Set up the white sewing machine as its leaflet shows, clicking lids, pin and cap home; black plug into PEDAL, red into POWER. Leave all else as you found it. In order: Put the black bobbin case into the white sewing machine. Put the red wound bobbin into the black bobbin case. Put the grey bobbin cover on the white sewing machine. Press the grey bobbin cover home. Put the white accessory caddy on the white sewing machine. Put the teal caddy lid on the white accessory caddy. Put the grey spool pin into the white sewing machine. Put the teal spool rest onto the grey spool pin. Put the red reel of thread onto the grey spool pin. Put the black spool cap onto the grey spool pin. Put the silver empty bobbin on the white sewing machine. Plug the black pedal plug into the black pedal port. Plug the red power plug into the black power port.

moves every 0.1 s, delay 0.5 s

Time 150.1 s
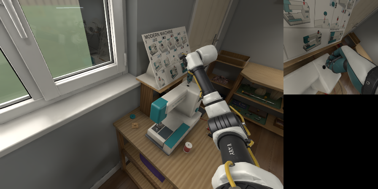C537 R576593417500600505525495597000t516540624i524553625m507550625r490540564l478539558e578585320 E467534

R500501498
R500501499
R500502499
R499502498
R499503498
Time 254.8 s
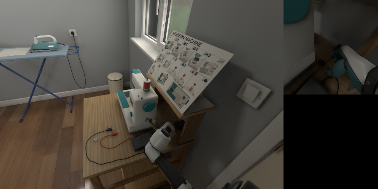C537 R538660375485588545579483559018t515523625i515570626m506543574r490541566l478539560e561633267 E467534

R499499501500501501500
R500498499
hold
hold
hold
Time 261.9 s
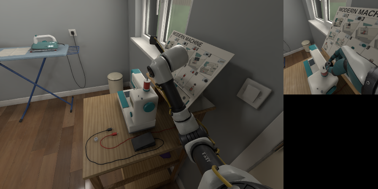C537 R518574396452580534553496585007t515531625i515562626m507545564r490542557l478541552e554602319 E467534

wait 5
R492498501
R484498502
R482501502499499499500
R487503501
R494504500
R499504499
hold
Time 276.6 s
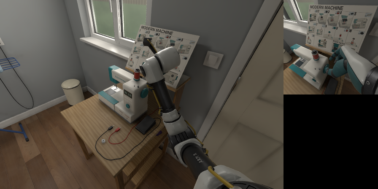C537 R513576398452581535553496584017t515524624i515570626m506543574r490540566l478539559e543605319 E467534

B521535467
B524538464
B527541461
B530546457
B531548454
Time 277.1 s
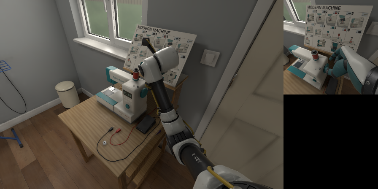C537 R512576397452581535553495584017t515524624i515570626m506543574r490540566l478539559e541605319 E467534

B533551451
B535553449
B536555448
B538558445
B539559444
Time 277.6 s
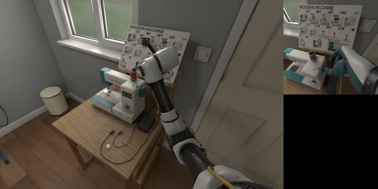C537 R512576397452581535553496584017t515524624i515570626m506543574r490540566l478539559e541605319 E467534

B540560442
B541562441
B541562440
B541562440
B541562441
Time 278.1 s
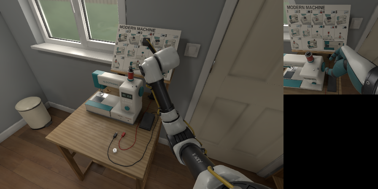C537 R512576397452581535553496584017t515524624i515570626m506543574r490540566l478539559e542605319 E467534

B541561442
B540560442
B539559443
B539558444
B537556446
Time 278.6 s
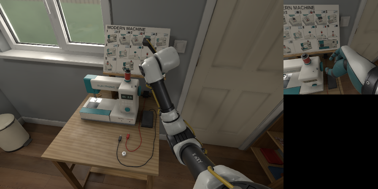C537 R512576398452581535553496584017t515524624i515570626m506543574r490540566l478539559e543605319 E467534

B536555447
B534553450
B532550453
B530547456
B528543459
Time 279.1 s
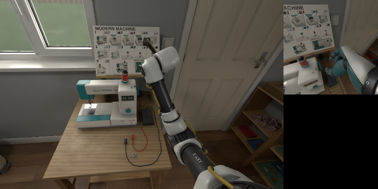C537 R513576398452581535553496584017t515524624i515570626m506543574r490540566l478539559e543605319 E467534

B525539462
B522535466
B520532470
B517528475
B515524478
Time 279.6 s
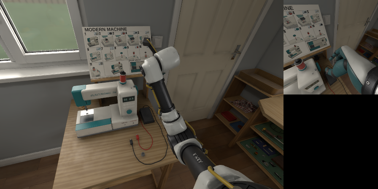C537 R513576398452581535553496584017t515524624i515570626m506543574r490540566l478539559e544605319 E467534

B512519481
B509515486
B506510491
B503505495
hold
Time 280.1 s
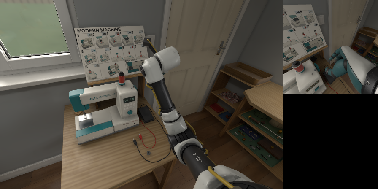C537 R513576397452581535553496584017t515524624i515570626m506543574r490540566l478539559e544605319 E467534

hold
hold
hold
hold
R501516487500496497500t500498500i500502500
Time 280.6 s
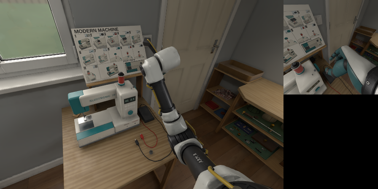C537 R513576397452581535553496584017t515524624i515570626m506543574r490540566l478539559e544605319 E467534

R504534476499492495500
R505543471498490494500
R504542471498490494500
R503543471499490493500
R502542471499490494500
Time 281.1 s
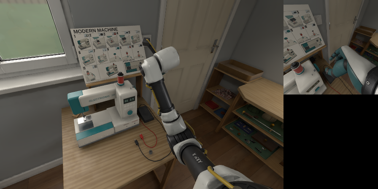C537 R512576397452581535553496584017t515524624i515570626m506543574r490540566l478539559e543605319 E467534

R502542471498489494500
R502542472498489494500
R503543472498490494500
R502543471498490494500
R502542472499490493500
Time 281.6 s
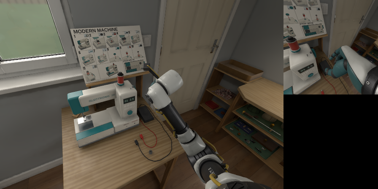C537 R515597384456586526539492592020t515522624i515572626m506543574r490540566l478539559e564614305 E467534

R502543472499490493500
R502543472498490494500
R502542472498490494500
R502542473498490494500
R502541474499491494500
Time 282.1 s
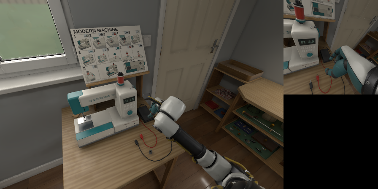C537 R517620369462591515520492598020t515522624i515572626m506543574r490540566l478539559e583615288 E467534

R502536477499492494500
R501530480499493495500
R501523484499494496500
R500517488499496498500
R500509494500498499500
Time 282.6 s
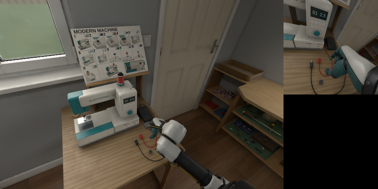C537 R519644354471596507501493600020t515522624i515572626m506543574r490540566l478539559e586620269 E467534

hold
hold
hold
hold
hold
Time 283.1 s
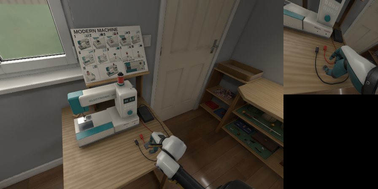C537 R520659345479598502488495599020t515522624i515572626m506543574r490540566l478539559e582624256 E467534

hold
hold
hold
R498500501
hold
R499499500
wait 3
R499506499
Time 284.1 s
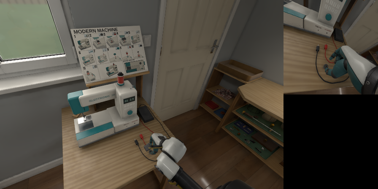C537 R520660345479598502488495599020t515522624i515572626m506543574r490540566l478539559e582625255 E467534

R499513499
R499515498
R498511498499499500500
R499508499
R499505500500500500500
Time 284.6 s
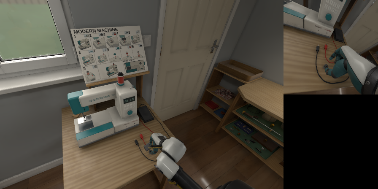C537 R520660345479598502488495599020t515522624i515572626m506543574r490540566l478539559e582625255 E467534

R499503499
hold
hold
Rt500505500i499494499
hold
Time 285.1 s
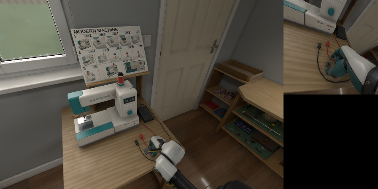C537 R520667344479598501487496599020t515522624i515572626m506543574r490540566l478539559e579626253 E467534

Ri500495500
Rt500504500i500496500
Rt500503500i500496500
Rt500503500i500495500
Rt500504500i501496500
Rt500504500i501495500
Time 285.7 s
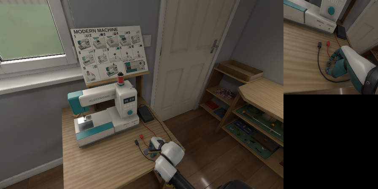C537 R520668344479598501487496599015t515525624i515568625m506543574r490540566l478539559e578627252 E467534

Rt500501499i500498499
Rt500503499i500496499m500500498r500500498l501501498
Rm500500497r500500497
R499499500t501506499i501495499l501500497
Rm500500497r500500497l500500498
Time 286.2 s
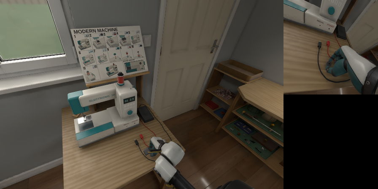C537 R520668344479598501487496599009t515529624i515563626m506543574r490540566l478539559e578627252 E467534

hold
hold
R496478506500499499500t500505499m500500498r500501499l500501499
R493457513500497499500
R488449522500495499500
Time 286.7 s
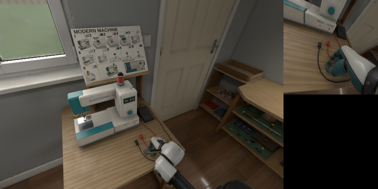C537 R520668344479598501487496599008t515529624i515561625m506543572r490541564l479540557e578627252 E467534

R486452527500494499500
R484454530500494499500
R484454531500494499500
R483454531500494499500
R484454531500495499500
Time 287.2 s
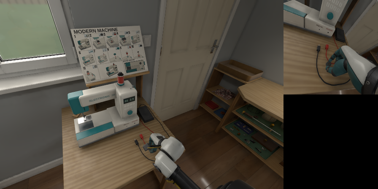C537 R519659347479598501486496599008t515530624i516561625m506544569r490541561l478540555e580626258 E467534

R483454530500495500500
R483454530500495499500
R482453530500496499500
R482454529501497499500
R483455529501497498500
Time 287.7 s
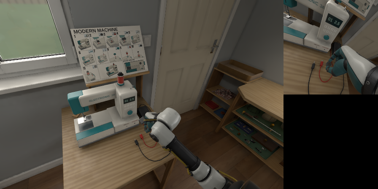C537 R512636362481598499475496597007t515530624i516561625m506544568r490541561l478541555e575622283 E467534

R483454530501496498500
R483458532501495500500
R483465534500494502500
R486473532500494502500
R488479529500494503500t502505499r500500499
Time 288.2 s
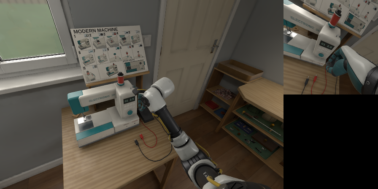C537 R503613378482598497468497595007t515530624i516561625m506544568r490541561l478541555e554617305 E467534

R491486522501496503500
R493489516501497502500
R497493507
R499496501
hold
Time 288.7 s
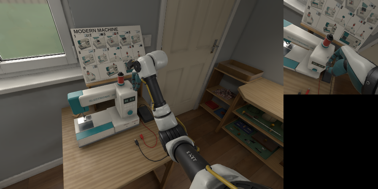C537 R495593395482598495459497591007t515530624i516561625m506544568r490541561l478541555e534601321 E467534

hold
hold
hold
hold
hold
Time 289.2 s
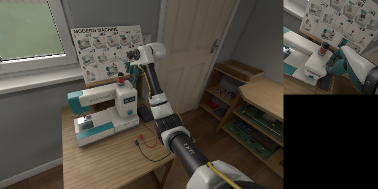C537 R492589403480598494454496589008t516530624i516561625m506544568r490541560l478541555e530594326 E467534

hold
R500498498
hold
hold
R500498498t499505499
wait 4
R496503497
R493509496
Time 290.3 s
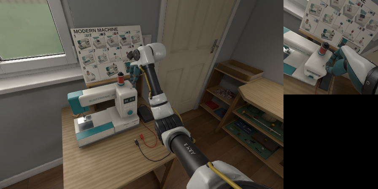C537 R492589403480598494455496589008t516530624i516561625m506544568r490541560l478541555e530594325 E467534

R493511496
R496509498500500501500
R498507498
R500506498
hold
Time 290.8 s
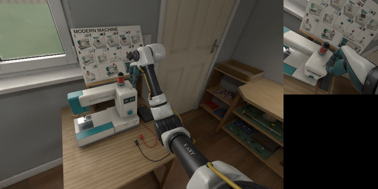C537 R491591402480598494455496589008t515530624i516561625m506544568r490541560l478541555e530595325 E467534

hold
Rt502505499
hold
hold
hold
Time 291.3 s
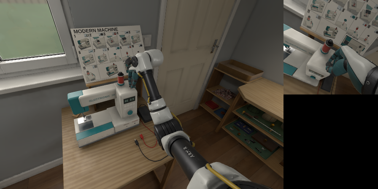C537 R490596402479598494455496589008t515530624i516561625m506544568r490541560l478541555e530598323 E467534

hold
R500499499
R500500499
R500502498
R499502498
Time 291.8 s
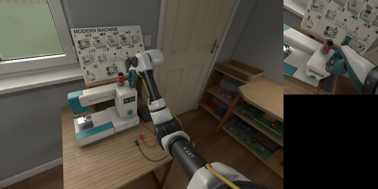C537 R490596402479598494455496589008t516530624i516561625m506544568r490541560l478541555e530598323 E467534

R499501498
R499501499
R500501498
R500501498t499505499
R500501498
